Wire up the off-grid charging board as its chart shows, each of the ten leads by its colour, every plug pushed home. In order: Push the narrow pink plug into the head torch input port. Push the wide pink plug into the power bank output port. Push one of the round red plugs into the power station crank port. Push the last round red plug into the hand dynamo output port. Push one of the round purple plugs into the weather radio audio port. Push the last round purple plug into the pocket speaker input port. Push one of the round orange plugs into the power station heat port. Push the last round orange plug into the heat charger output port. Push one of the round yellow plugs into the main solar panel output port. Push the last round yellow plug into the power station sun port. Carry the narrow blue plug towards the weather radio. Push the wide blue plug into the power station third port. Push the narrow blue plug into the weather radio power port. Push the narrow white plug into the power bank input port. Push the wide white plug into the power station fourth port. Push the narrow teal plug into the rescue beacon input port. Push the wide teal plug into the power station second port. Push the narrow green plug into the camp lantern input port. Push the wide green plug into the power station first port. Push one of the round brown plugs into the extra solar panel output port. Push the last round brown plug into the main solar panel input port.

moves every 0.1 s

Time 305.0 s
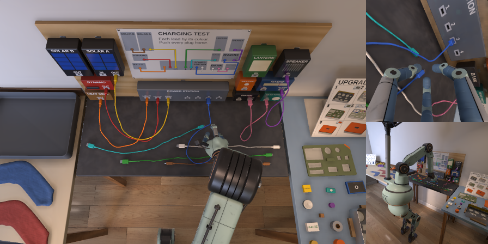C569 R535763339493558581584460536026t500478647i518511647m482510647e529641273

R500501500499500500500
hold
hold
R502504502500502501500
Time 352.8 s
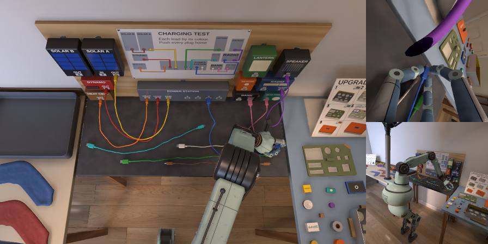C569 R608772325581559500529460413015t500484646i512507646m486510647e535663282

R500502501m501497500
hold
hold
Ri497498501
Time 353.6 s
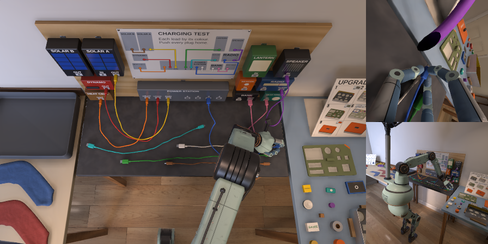C569 R608773325581559500529460413012t500484647i509505647m487509647e535664282

Ri499499499m501498499
Rt500504498i496497497m506496497
Rt500508497i492495494m510493495
Rt500507497i492496495m509494495
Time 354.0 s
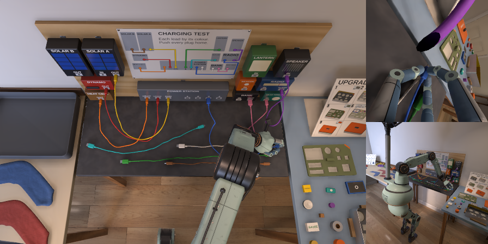C569 R608773325581559500529460413009t500485647i507504646m488508647e535664282

Rm507494496
Rm507494496
Rt500508496i492495495m509493495
Ri491495495m510492494
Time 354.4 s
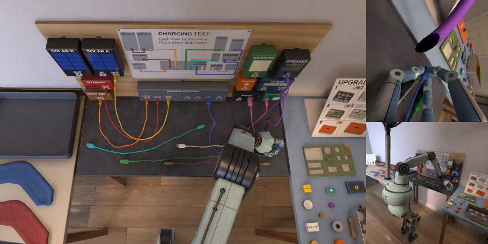C569 R608773325581559500529460413008t500486646i507504646m488508647e535664282

Rt500509496
hold
hold
R500497500
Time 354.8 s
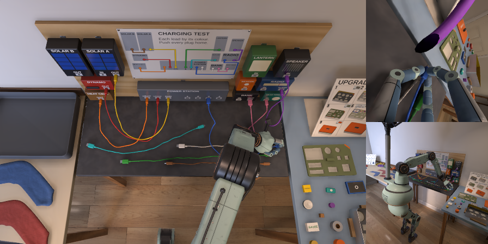C569 R608773325581559500529460413008t500486646i506504646m488508646e535664282

R500493500
R499491500
R497490499500499500500
R493488498500497500500
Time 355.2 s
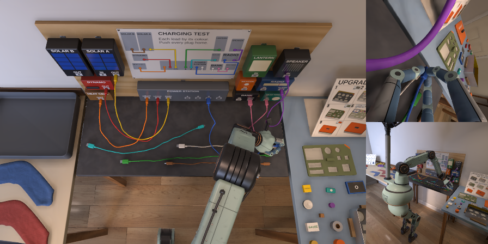C569 R607768325581559501530460413007t500486646i506503645m488508646e535660281

R488487497500495500500
R487487497500494500500
R488489498500495500500i493495496m510491494
R492493499500497500500
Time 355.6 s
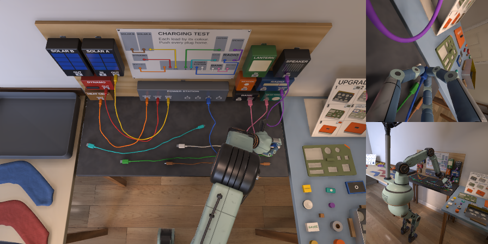C569 R602763324581558507537460416007t500486646i506503646m488508646e532653279

R497496500
R499499499
hold
R500499500
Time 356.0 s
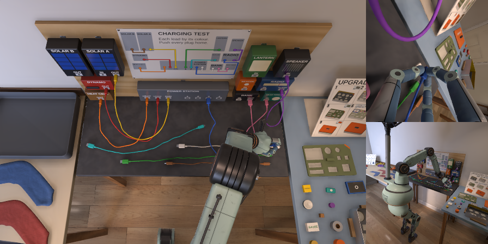C569 R602763324581559508537460416007t500485646i506503646m488508646e531651279

hold
R500500500500499500500i494496496m509490494
hold
hold
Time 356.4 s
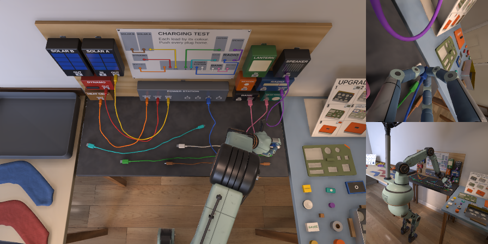C569 R602763324581559508538460417007t500485647i505503645m488507646e531651279

hold
R500493500500497500500t499514493i490493493m515488490
R498486499500493499500t499516491i488492491m517487488
R490484497501490499500
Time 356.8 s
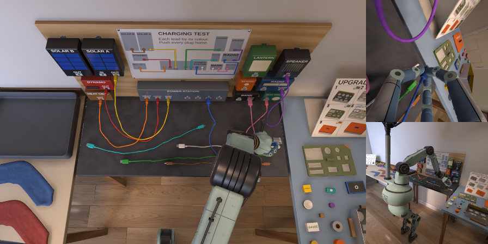C569 R601759324580558514543460419006t500486646i505502645m488507646e531648277

R480484497501487499500t499516491
R468484496501485499500m517486488
R461484494501484499500
R457484495501483499500
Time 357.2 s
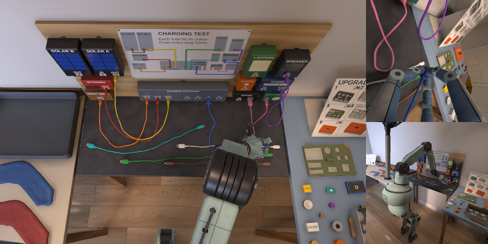C569 R586752323576556533560460431006t500486646i505502645m488507646e526637272

R458484497501482499500
R463482504501482498500
R469479512501482499500
R477477522501482499500
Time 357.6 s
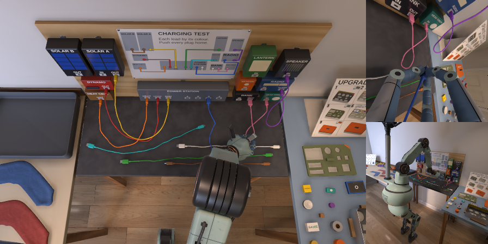C569 R570743327565554553576460449006t500486646i505502645m488507646e519628266

R486477529501483499500t499516492i490493493m516485488
R497480533502482499500
R508484534502482499500
R520488534502482498500
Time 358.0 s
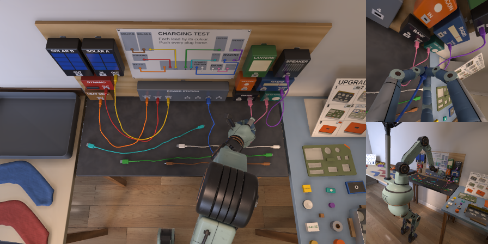C569 R570735341550552570586459469006t500486646i505502645m488507646e521625262

R529492534502482498500t499516491
R533494533501482499500
R532495531501484499500
R524497525502487499500t499516491i491493494m517485488
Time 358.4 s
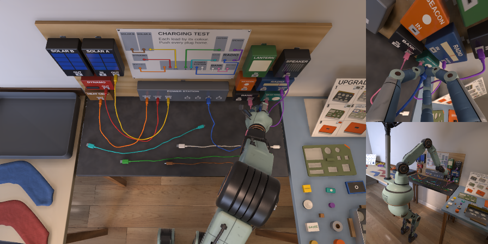C569 R582733355532549581590457490006t500486646i504502645m488507646e532630263

R516499519501489499500
R510500516501491499500
R506502514501492499500t500515492i485492489m519489488
R503502515501492500500
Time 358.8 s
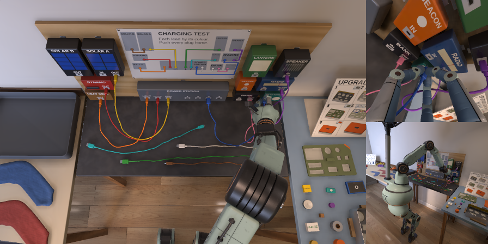C569 R585733362522548585590456502006t500486646i504502645m489507646e538635265

R502503514501493500500
R502502512501494499500
R501502510501495499500
R500501507501496500500i492496494m513488490
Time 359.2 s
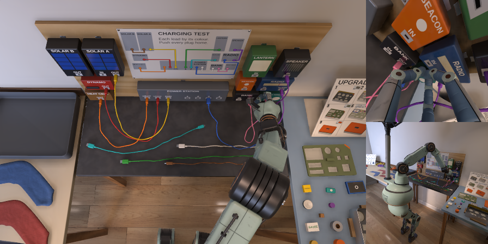C569 R586734368515547587589456509000t500489644i498499640m494508644e541639267

R500501503t500511494
R500500501t500501502i505503506m499496502
Rt500501502
Rt500503501i504503506m500495501
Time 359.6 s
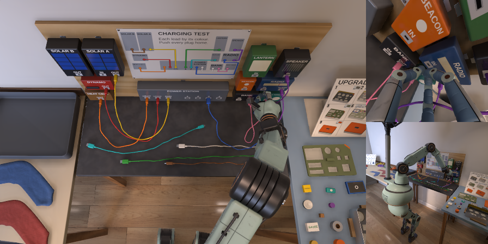C569 R586734368514547587589456510001t500487648i500500644m491508648e541640267

Rt500507499i501501503m504494499
Rt500508499m506494499
R499500497t500497498i513507501m497500498
R496500488i513507501
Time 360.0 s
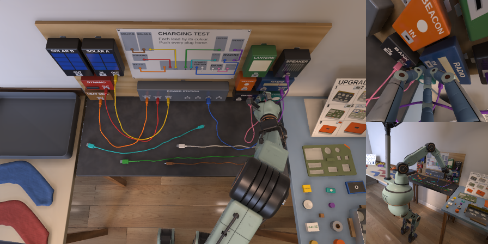C569 R585734367514547587589456510004t500488647i504503645m490507648e541640267

R494502480t500498498i510506501m498499497
R493507475498499500500t500493500i510506501m493503500
R493513474497499501500
R495520476496498501500
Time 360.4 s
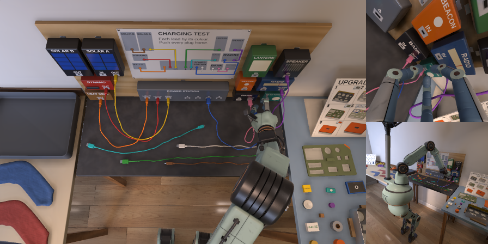C569 R582738356512549586589457512021t500481647i516509646m484509647e541636264

R497526477494497501500
R497528477494497501500
R497525480494498501500
R498521484495498501500
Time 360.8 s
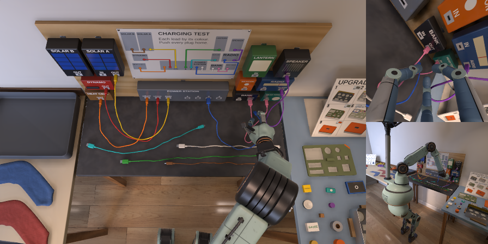C569 R581749347509557582589459519024t500480647i517510647m483510647e544638264

R498515488497498501500
R499509493498499501500
R500504497
hold
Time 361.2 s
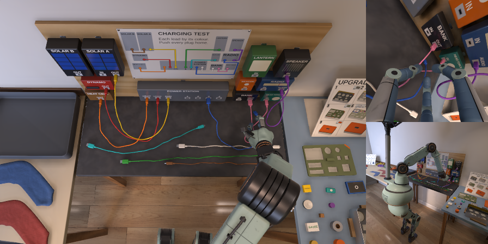C569 R580753344507559581589461521024t500480647i517510647m483510647e546640264

hold
R500500500
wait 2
R507505503500497500500
R515510506500494500500t500501500i499499500m501500500
R519513507500492500500
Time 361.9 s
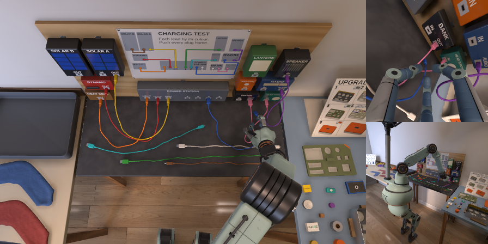C569 R583755345503559581588461525024t500480647i517510647m483510647e549643265

R518512507500492500500
R516512505500493500500
R513512504500495500500
R509512502500497500500
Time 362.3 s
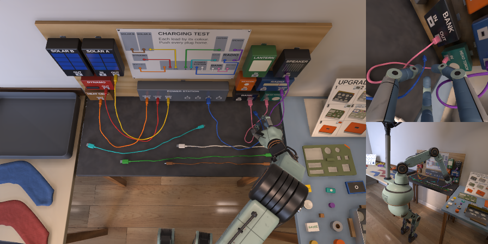C569 R590761348495559581585461534022t500481647i516509647m483510647e556652265

R505512501
R502510500
R501508500
R501506500
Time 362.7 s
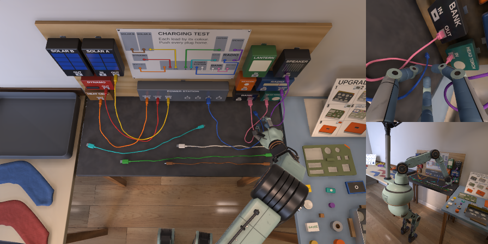C569 R591765348494559581585461535022t500481647i516509647m483510647e558656266

R500504500
R500502500
hold
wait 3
R499499500t500505500i496498500m505497500
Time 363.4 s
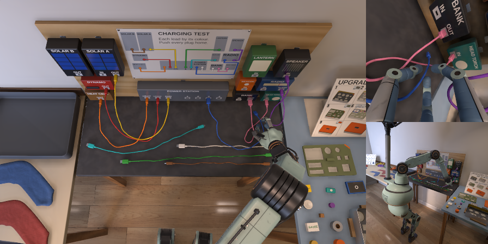C569 R591766348494559581585461535022t500481647i516509647m483510647e558657266

R498498500
R498498500t500505500i496498500m505497500
Rt500505500i496497500m505497500
Rt500505500i496497500m505497500
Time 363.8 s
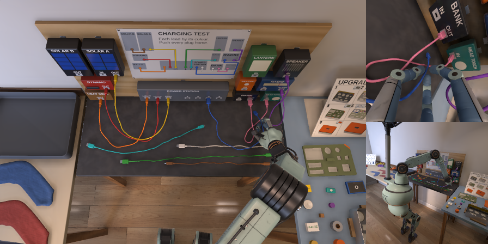C569 R591765348494559581585461535011t500487647i512507647m489506647e558656266

R500500500t500505500i495497500m505497500
Rt500505500i495498500m506497500
Rt500506500i495498500m506496499
Rt500507499i495497500m507496499
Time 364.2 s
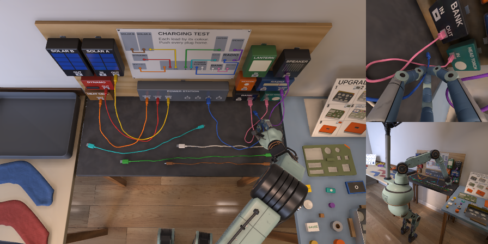C569 R591765348494559581585461535002t500491648i507504647m492505649e558656266

R500499500t500509498i495497499m503498498
R499493500t500504498i494496499
R497486501500501500500t500508496i495497497m509494495
R497483501500502500500t500510495i491494494m513490493
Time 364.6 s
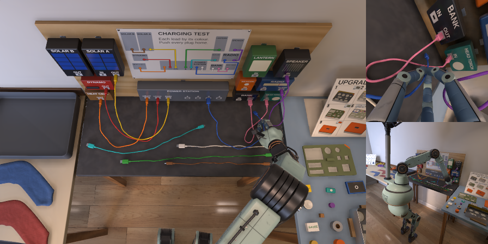C569 R590762348494559581585461535000t500492649i504503648m492506649e556653266

R497483501500502500500t500512494i490494493m515490492
R497484501500502500500
R497483500
R495480501500502500500
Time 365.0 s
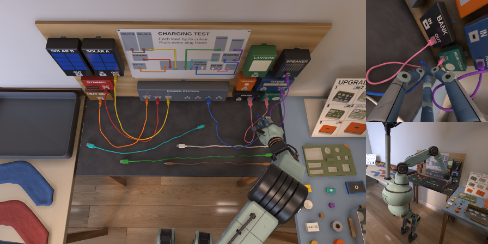C569 R589755348497559581586461532000t500493648i504503648m493505649e553647264

R493478502500503500500
R492477502500503500500
R491476502500503500500
R491477502500503500500
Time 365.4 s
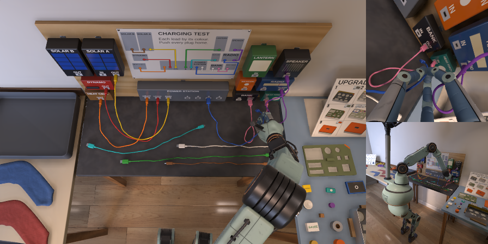C569 R586745349501559581587460528000t500493648i504503648m493505649e548639262

R490478501499503500500
R486478501500503500500
R482481501500503500500
R477487500500503500500
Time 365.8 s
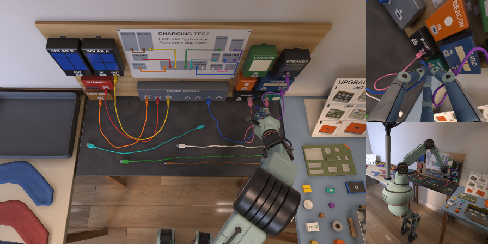C569 R580736350505559581589460524000t500493648i504503648m494505649e541630259

R472495499500502500500
R469500499500502500500
R469502499
R470506499500501500500
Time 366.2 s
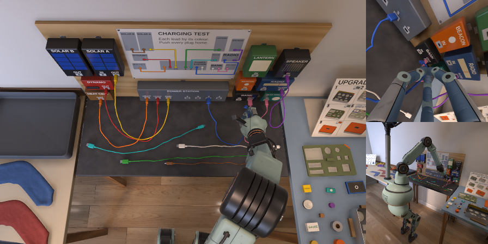C569 R567735349507559581589460521000t500493648i504503648m494505649e533626259

R473510499500501500500
R480517499
R489522498
R494525499
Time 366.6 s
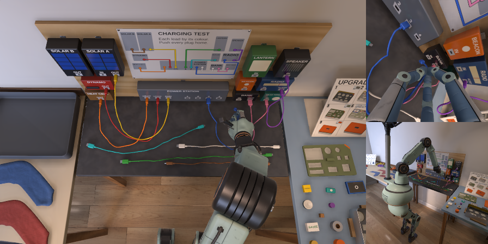C569 R558742349508559580589460520000t500493648i504503648m493505649e530629263

R496527499
R496528498
R497526497
R497522496500501500500
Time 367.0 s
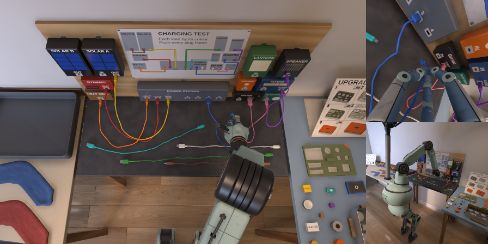C569 R557753348508559580589460520000t500493648i504503648m493505649e533636269

R498519494
R498517493
R499517492
R499516492
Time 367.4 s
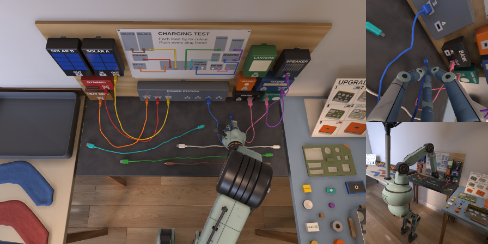C569 R556761345509559580590460520000t500493648i504503648m493505649e534642272

R500516491
R500514492
R500514492
R500513493
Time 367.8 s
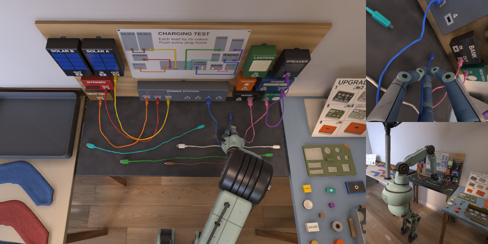C569 R556768341508559580590460520000t500493648i504503648m493505649e536646274

R500513494
R500512495
R500511495
R500507497
